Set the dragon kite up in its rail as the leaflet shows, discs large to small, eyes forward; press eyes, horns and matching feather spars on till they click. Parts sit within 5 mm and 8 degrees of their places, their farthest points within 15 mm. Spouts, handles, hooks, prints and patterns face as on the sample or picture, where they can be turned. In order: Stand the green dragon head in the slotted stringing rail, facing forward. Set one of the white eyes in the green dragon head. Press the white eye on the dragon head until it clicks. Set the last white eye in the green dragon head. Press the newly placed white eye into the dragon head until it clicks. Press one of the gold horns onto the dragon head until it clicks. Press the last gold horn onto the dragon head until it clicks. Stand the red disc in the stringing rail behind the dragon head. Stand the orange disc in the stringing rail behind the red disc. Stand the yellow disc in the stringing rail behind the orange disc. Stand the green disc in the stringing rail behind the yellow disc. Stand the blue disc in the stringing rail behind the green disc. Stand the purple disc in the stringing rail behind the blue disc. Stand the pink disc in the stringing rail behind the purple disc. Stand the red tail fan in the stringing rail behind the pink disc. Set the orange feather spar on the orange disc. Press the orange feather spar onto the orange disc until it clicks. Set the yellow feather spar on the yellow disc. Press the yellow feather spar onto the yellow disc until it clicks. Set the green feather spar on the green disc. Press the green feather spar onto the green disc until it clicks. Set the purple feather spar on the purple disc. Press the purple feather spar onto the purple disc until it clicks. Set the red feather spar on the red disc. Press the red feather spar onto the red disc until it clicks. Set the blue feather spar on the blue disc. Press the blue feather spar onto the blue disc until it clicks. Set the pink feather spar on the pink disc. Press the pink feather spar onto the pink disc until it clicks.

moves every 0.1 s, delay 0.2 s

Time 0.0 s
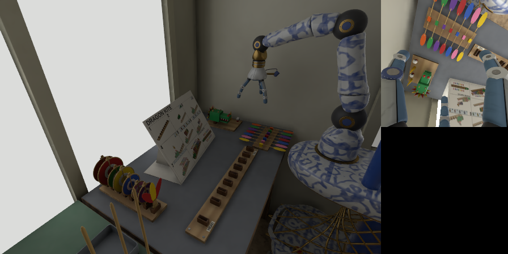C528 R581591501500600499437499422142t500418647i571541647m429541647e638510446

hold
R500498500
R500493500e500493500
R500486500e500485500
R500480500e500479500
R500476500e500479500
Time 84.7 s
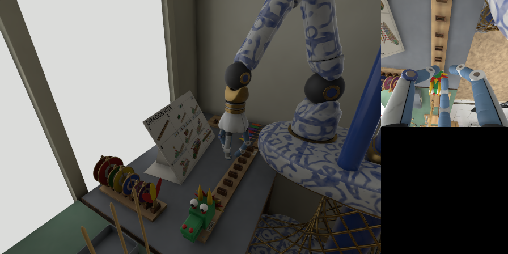C528 R531600386498600494555496416023t500481646i517510646m483510646e580476412

B489539512
B489540512
B489540513
B489540512
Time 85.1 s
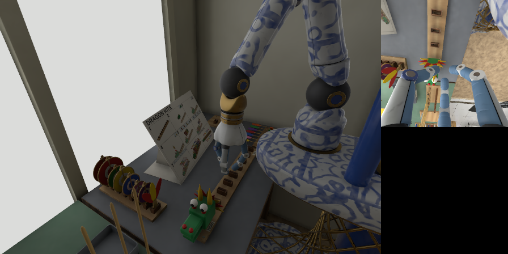C528 R526600368498600494557496418023t500481646i517510646m483510646e574476396

B489538511
B490535510
B491530510
B493526508
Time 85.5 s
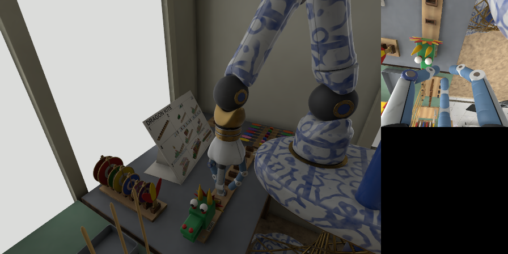C528 R520600349499600494560496420023t500481646i517510646m483510646e568476378

B495520506
B496514504
B498508503
hold
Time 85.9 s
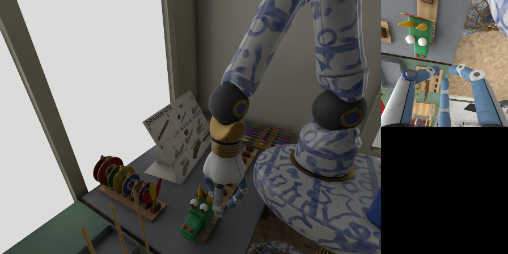C528 R517600335499600494562496422023t500481646i517510646m483510646e564476365

hold
hold
hold
hold
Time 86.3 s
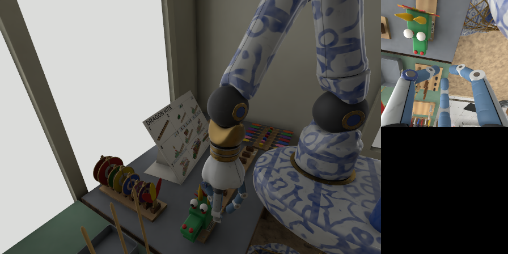C528 R516600333499600494563496422023t500481646i517510646m483510646e563476363

hold
R495498504t500501500i499500500m501499500
R488496509t500506498i493496497m507495497
R478497517501499501500t500501500i499500500m501499500
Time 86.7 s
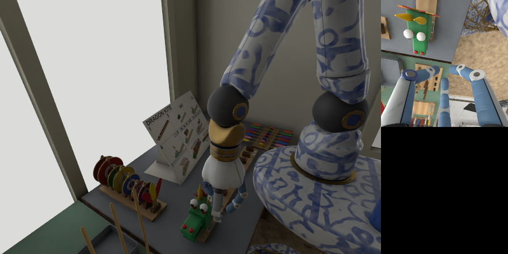C528 R516600333499600494563496422023t500481646i517510646m483510646e563476363

R469499523502498501500t500507497i490494495m510494495
R461500528504497502500t500498502i503502502m497502502
R457500531505496503500i503502502
R456501532505495503500t500496502
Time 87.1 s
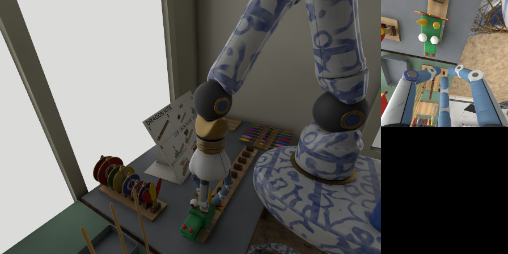C528 R507599339498600495564497423014t500484645i513507645m487507645e559477366

R455502532505495503500
R455502532506495503500
R455501532506496503500
R454501532506496503500
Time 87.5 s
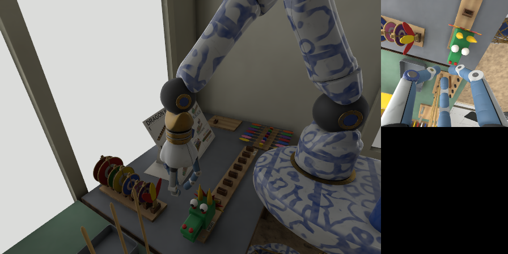C528 R489600353495600501569504428020t500482647i515509647m485509647e549482370

R455502531505495503500
R455502532505495503500
R456501532506495503500e478520504
R456501531506495503500
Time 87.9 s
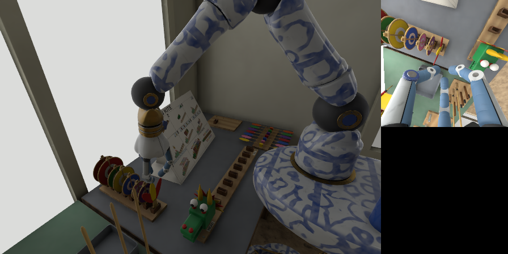C528 R469601367492599509573512433020t500482647i516509647m484509647e539490374

R455501531506496503500
R454502533506496503500
R455502532506495503500
R456502531506495503500
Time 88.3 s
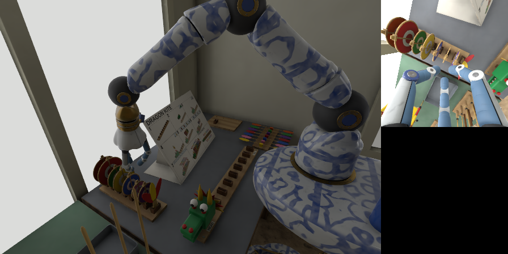C528 R450601381488598516577519439020t500482647i516509647m484509647e528500377

R457503531506495503500
R461505529505496503500
R467507524504497503500
R478507516503498502500
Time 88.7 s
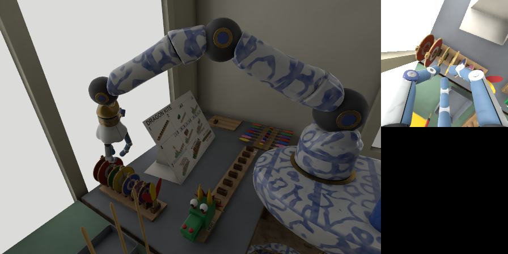C528 R431603395485596522581525447020t500482647i516509647m484509647e518516380

R488507508
R495505502
R498502500
hold
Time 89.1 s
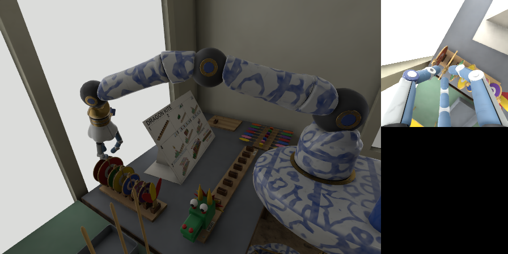C528 R421606403482595525582528450020t500482647i516509647m484509647e512530381

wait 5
R500499500
hold
hold
hold
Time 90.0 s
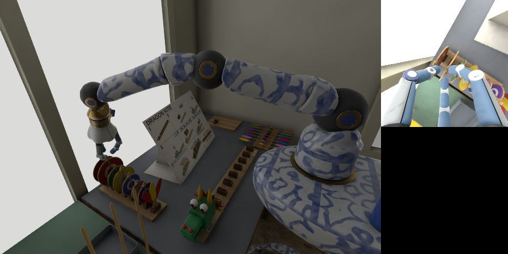C528 R421606403482595526582529450020t500482647i516509647m484509647e512530381

R501506497499500500500
R501512495499500499500
R501517496499500499500
R501519498
R501516500
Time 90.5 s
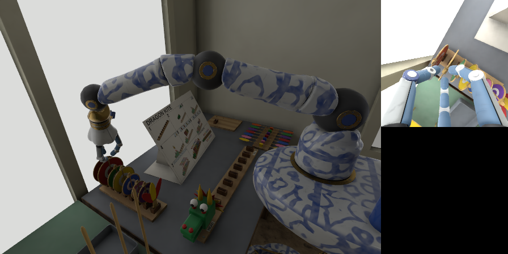C528 R421609402482595525582528450020t500482647i516509647m484509647e512531381

R500513500
hold
R500502500
hold
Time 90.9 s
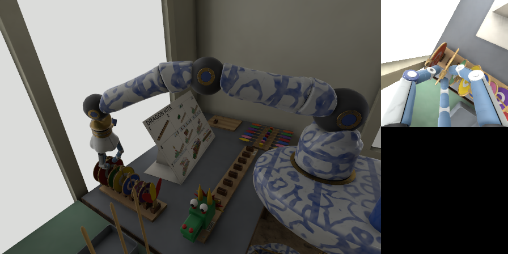C528 R421616401483595524582528450020t500482647i516509647m484509647e511535381

Rt500505500i496497500m505497500
hold
Rt500505500i495497500m505497500
Rt500505500i495497500m505497500
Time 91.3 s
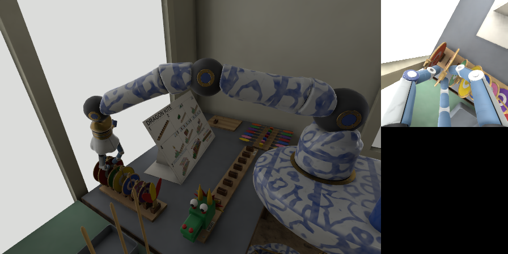C528 R421616401483595524582528450019t500483647i515509647m485509647e511535381

Rt500501500i495497500m505497500
Ri495497499m506496499
Rt500500499i494496499m506496499
Rt500503499i498498499m503497498
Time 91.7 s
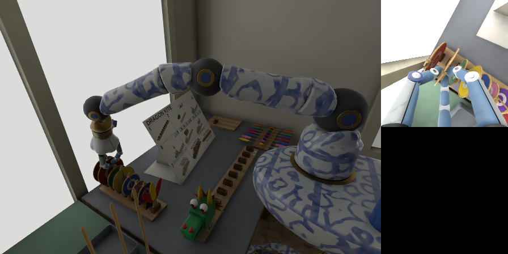C528 R421616401483595524582528450008t500487647i510506647m490506648e511535381

Rt500507497i495496497m506496496
Rt500511496i491494494m510493493
Rt500512494i489493492m511492492
Rt500511495i490493493
hold
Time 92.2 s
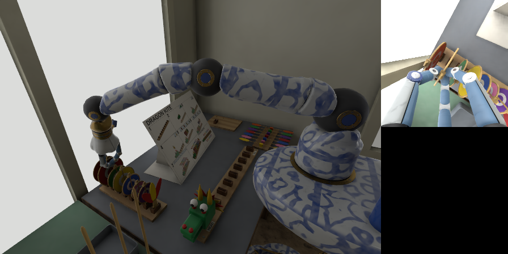C528 R421616401483595524582528450004t500487647i507505647m494505647e511535381

hold
hold
R500492500
R500484500
R500480500
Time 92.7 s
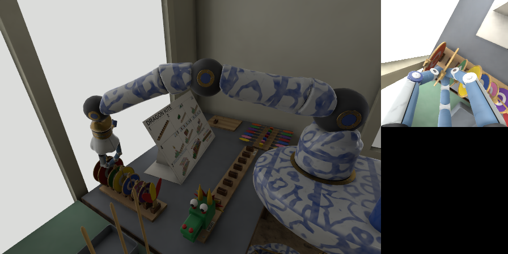C528 R421616401483596524582527450002t500488647i506505646m495505646e511535381

R500478499500501500500
R500469497499504500500
R502461492498508501500
R505456485496512501500
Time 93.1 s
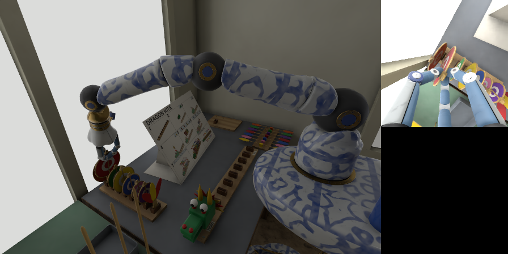C528 R421607401483596524581527449001t500489647i506504646m495504646e512531381

R508456478495515500500
R512463474495515500500
R515471472495515500500
R519478474496513500500
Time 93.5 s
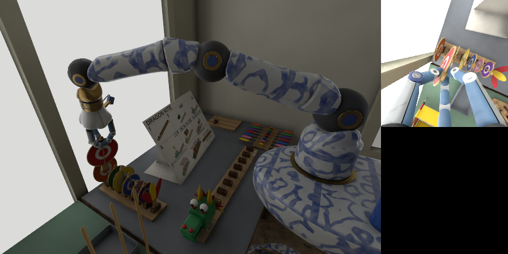C528 R424589393486597521570525433001t500489647i506504646m495504646e513525378

R522484476496512499500
R529488477496513499500
R536491478496515499500
R544494483496516499500
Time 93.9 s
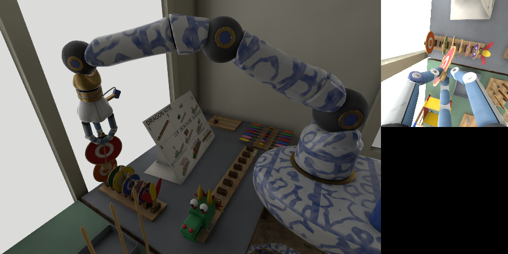C528 R432580382490598518556521420001t500489647i506504646m495504646e519513374

R550498488495517499500
R554500495495518498500
R554502499496518498500
R554504503496518498500
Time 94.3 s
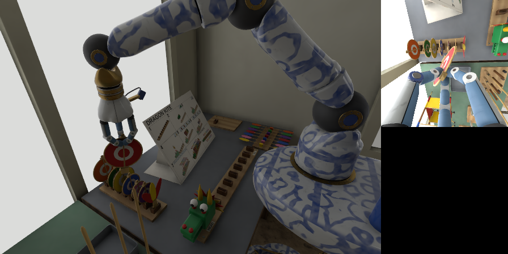C528 R452578375494599514535515407001t500489647i506504646m495504646e532496373

R554505505496518497500
R553506507497518497500
R553507507497518497500
R553509505497518497500
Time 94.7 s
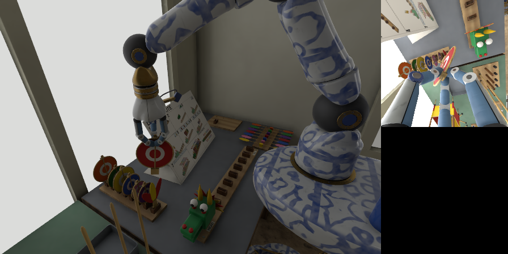C528 R475580376500600510509510401001t500489647i506504646m495504646e547483373

R553512504497518497500
R551516502498518496500
R548520500498518496500
R539522498498516497500
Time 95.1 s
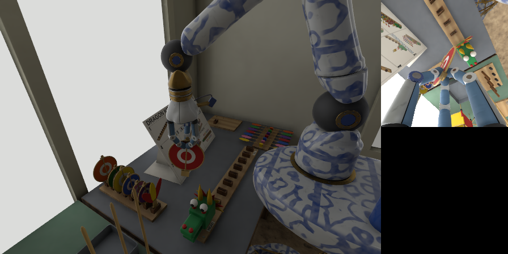C528 R498584378505600506482506402001t500489647i506504646m495504646e561476372

R530523497499513497500
R521522497499510497500
R514520497499508498500
R509517498500507498500
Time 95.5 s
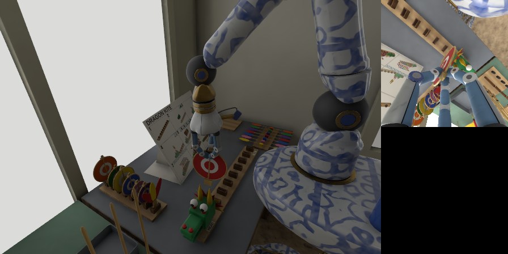C528 R514594377510599502461506408001t500489647i506504646m495504646e566474372

R507516498500506499500
R504515498500505499500
R503513499500505499500
R502515499499505499500e487505499
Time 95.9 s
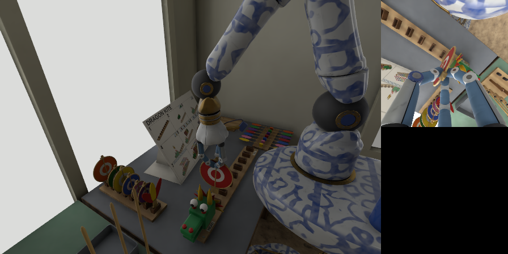C528 R518602376512599501452506412001t500489647i506504646m495504646e562476372

R502516499499505499500
R501510500500503499500
hold
R500500500
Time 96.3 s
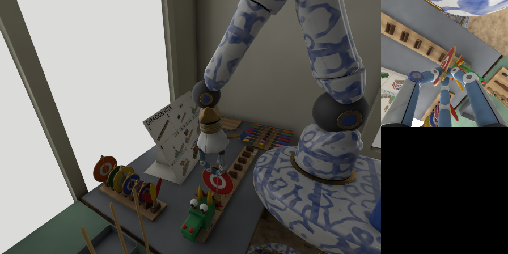C528 R519608375514599499446507416001t500489647i506504646m495504646e557478372

hold
R500500501
R498500505
R497502508501500499500
R498506506
